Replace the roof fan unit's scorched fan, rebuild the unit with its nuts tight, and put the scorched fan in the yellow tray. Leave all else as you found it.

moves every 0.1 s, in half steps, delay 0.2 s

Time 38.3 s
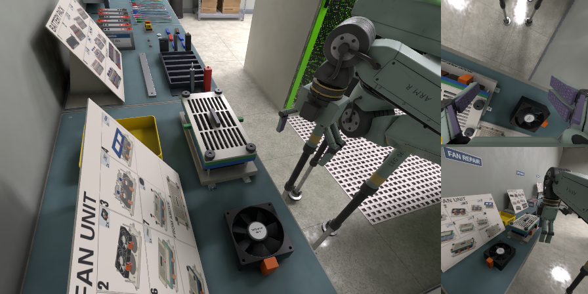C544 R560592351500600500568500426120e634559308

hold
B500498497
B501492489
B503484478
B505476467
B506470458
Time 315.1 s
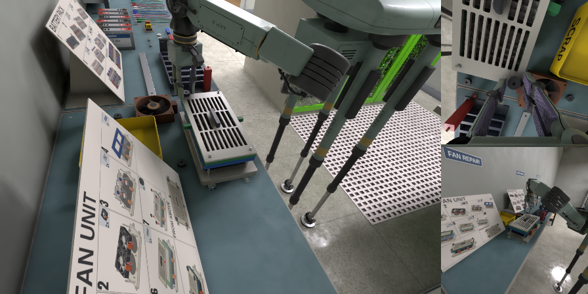C544 R482597411500600500417500445032e557553363

R500502500500628500500
R497502499500626500500e483530493
R496502499500628500500e496506499
R496502499501624502500e498502501
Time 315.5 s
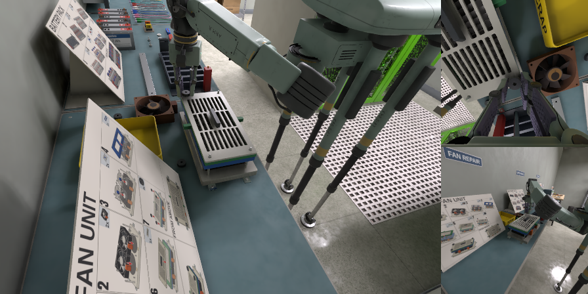C544 R483597411501600500404500528023e552564360

R496502499501626502500e500500500
R496502501501628502500e502498499
R496502501501626502500e500500500
R496502501501628502500e500500500
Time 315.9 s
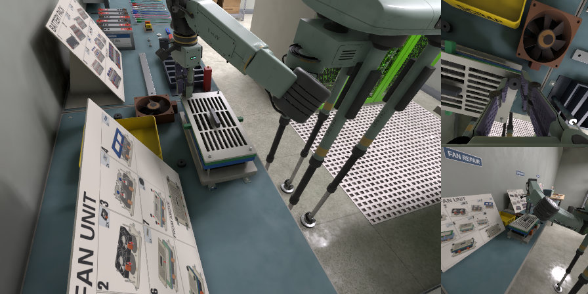C544 R483597411501600500460500592023e552563360

R496502501501626502500e500500500
R496502501501626502500e500500500
R497502503501626502500e500500500
R497502503502626499500e498502501
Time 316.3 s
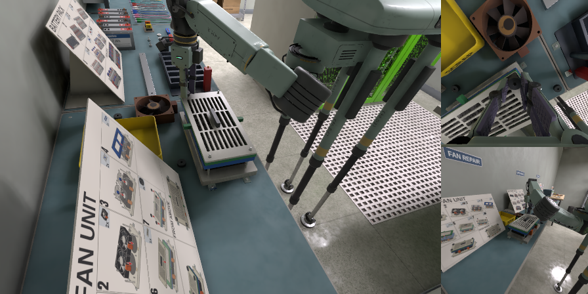C544 R483597410500600499548500588023e552564360

R497502503502626499500e501496502
R497502503500628500500e500500500
R499502503501626502500e497504499
R499502503501630502500e502500499
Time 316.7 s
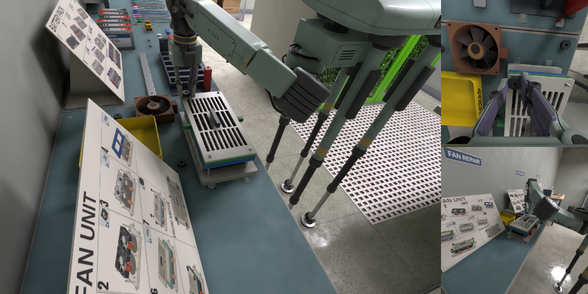C544 R482598410501600500598500519023e552563360

R499502503502626499500e500502500
R499502503500626500500e500502500
R499502503500628500500e503496501
R499502503500628500500e499502498
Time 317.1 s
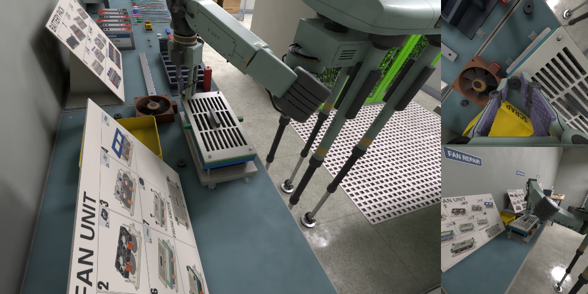C544 R482598411500600500577500436023e551564360

R501502502500624500500e499502498
R500502500500626500500e491518497
R500502500500620500500
R498502501500578500500
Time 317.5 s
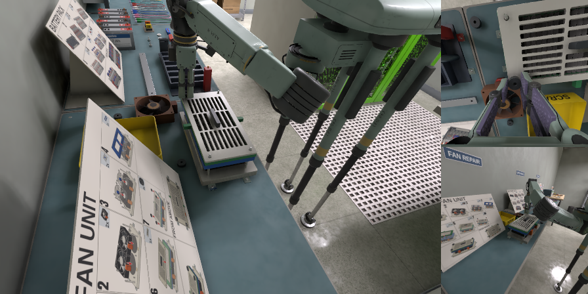C544 R482598411500600500498500400023e551565359

R498502501500532500500
hold
hold
R500500500500500500500
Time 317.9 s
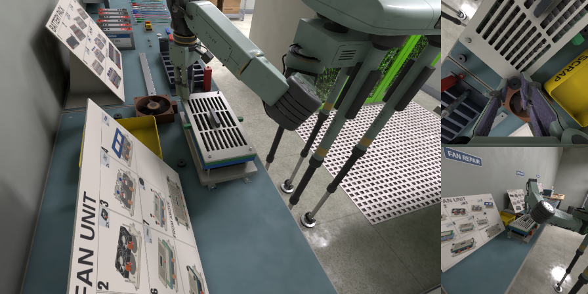C544 R482598411500600500453500412023e549569359

hold
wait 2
R498500501500448500510
R498502501500400500509
R500502500500374500500e531444511
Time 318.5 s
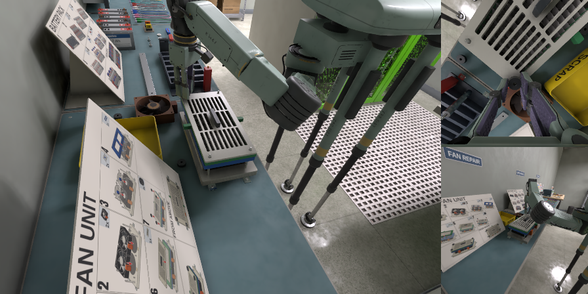C544 R482598411500600500463500407024e549568359

R500500500501376502500
R499498498501372502500
R500498500500374500500e515472508
R500498500502374499500e506488504
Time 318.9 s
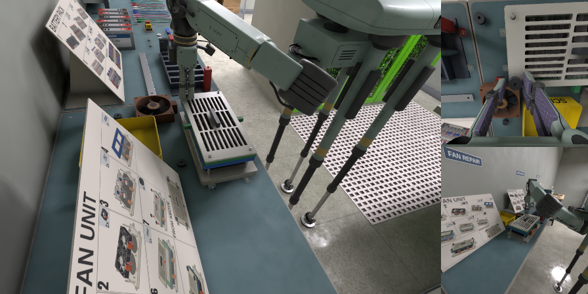C544 R482598411500600500549500413032e555557362

R500500500502374499500e505494503
R499500498500374500500e502500499
R500500500500372500500e497504499
R500502500500372500500e500500500
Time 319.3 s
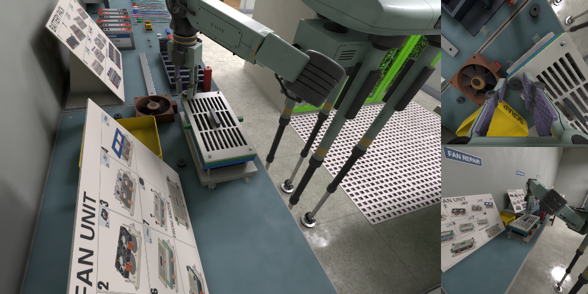C544 R482598411500600500598500482032e556555362

R500502500500372500500e502500499
R500500500500372500500e497504499
R500498500500374500500e499502498
R500500500500374500500e501498502
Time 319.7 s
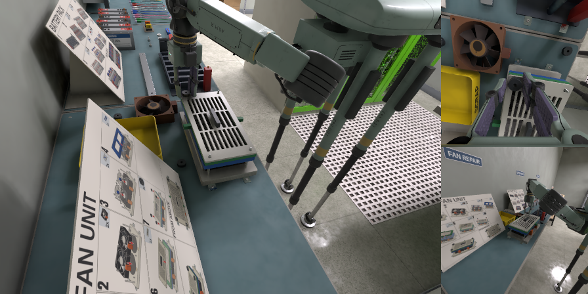C544 R482598411500600500575500566032e556555362

R500500500500374500500e500502500
R500500500500372500500e497504499
R500500500500376500500e500498500
R500500500500372500500e500500500
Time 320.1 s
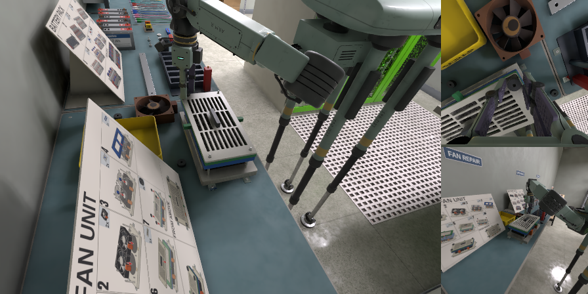C544 R482598411500600500496500600032e556556362

R500500500500374500500e499504498
R500500500500374500500e500500500
R500500500500374500500e500500500
R500500500500372500500e499504498
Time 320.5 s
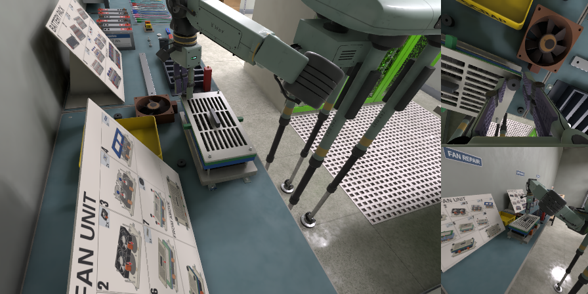C544 R482598411500600500420500559032e556556362

R500500500500374500500e505492503
R500500500500372500500e509480508
R500500500500380500500e509482508
R500500500502422499500
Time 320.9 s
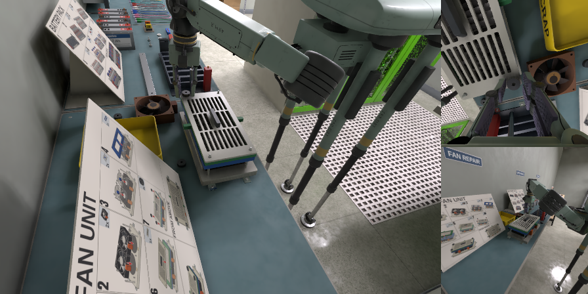C544 R482598411500600500403500475032e557554363

R500500500
R500500500500494500500
R500500500
hold
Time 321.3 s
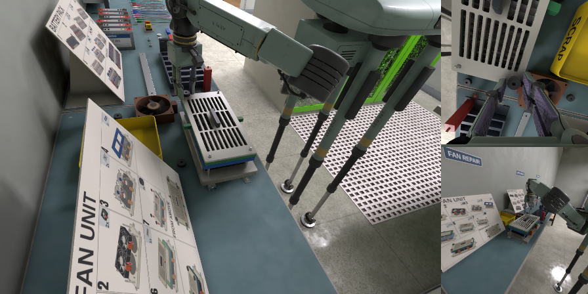C544 R482598411500600500418500443032e557552363

R500500500500510500486
R500500500500550500500
R500500500500596500500e477548480
R500500500500620500500
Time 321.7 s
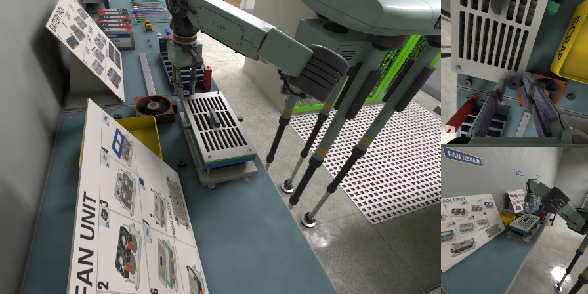C544 R482598411500600500411500454028e557554363

R497500499500626500500
R497500499501626502500e484528495
R496500499501626502500e497508499
R496500499501628502500e497506499
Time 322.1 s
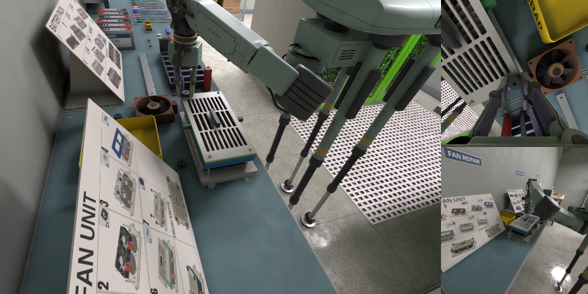C544 R483598411501600500407501538023e552564360

R496500499501628502500e500500500
R496500499501626502500e503496501
R496500501501626502500e500502500
R496500501501626502500e500500500
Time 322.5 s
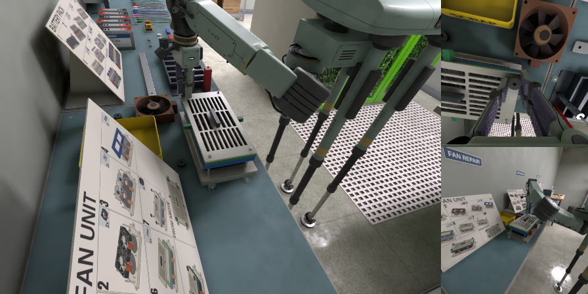C544 R483598411501600500472500596023e552563360

R494500502501628502500e500498500
R496500501501626502500e500500500
R496500501503630501500e500502500
R497500503503628501500e497504499
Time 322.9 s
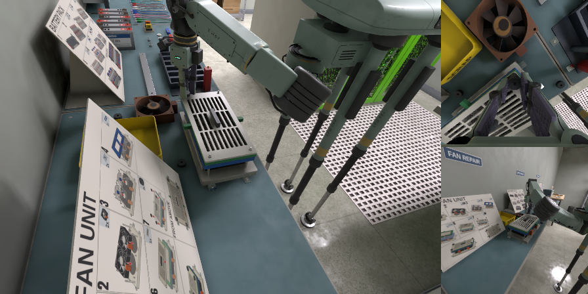C544 R483598410501600499557500582023e552564360

R497500503501626502500e500498500
R497500503501626502500e498500501
R497500503500630500500e496502501
R497500503500628500500e500500500
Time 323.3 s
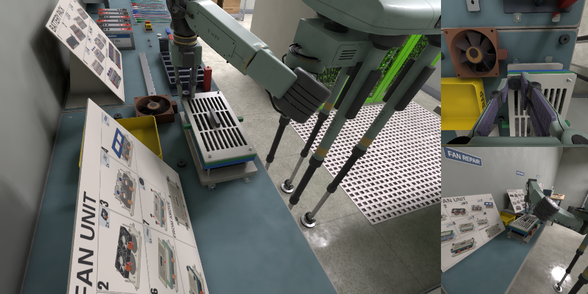C544 R482598410500600499600500508023e552564360

R499500503502630499500e500500500
R499500503502626499500e500500500
R499500503500626500500e500500500
R499500503500626500500e497504499
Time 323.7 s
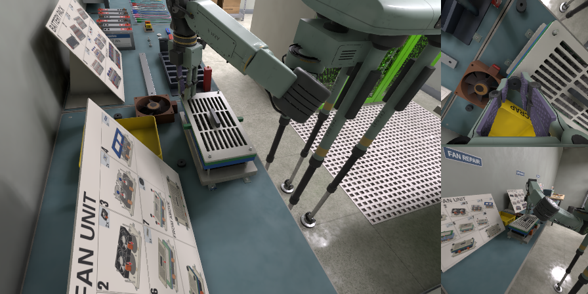C544 R482598411500600500568500427023e551564360

R499500503500626500500e500500500
R501500502500628500500e492516496
R500500500500620500500
R500500500500578500500
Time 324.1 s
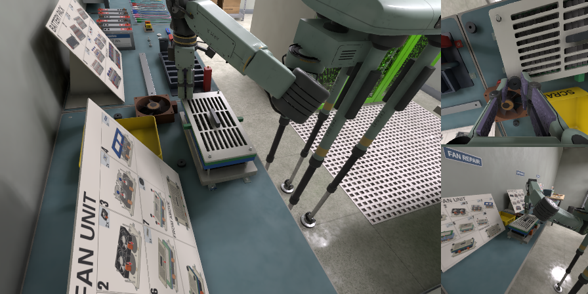C544 R482598411500600500487500401023e551565359

R500500500500534500500
hold
hold
R498500501500450500510e516474503
